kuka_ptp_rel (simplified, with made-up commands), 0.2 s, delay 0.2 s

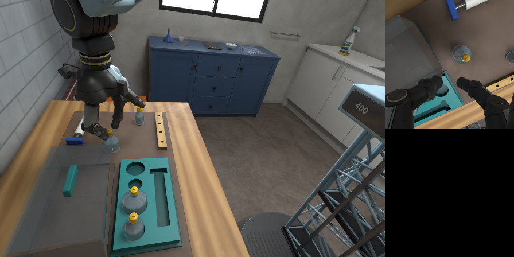R joints -19 61 -46 85 45 55 76, 806 -137 140, -3 -7 -100, -41 -91 8, 24, tips 0 -25 175, 30 122 159, 0 22 178, -30 122 159. Torso joints 637. Camera 683 320 486, -18 -79 -59, -98 12 14

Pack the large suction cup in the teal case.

PTP_REL {A1 1.25, A2 0.86, A3 0.28, A4 -1.35, A5 0.04, A6 0.16, A7 -0.29}
GRIP(24.6)
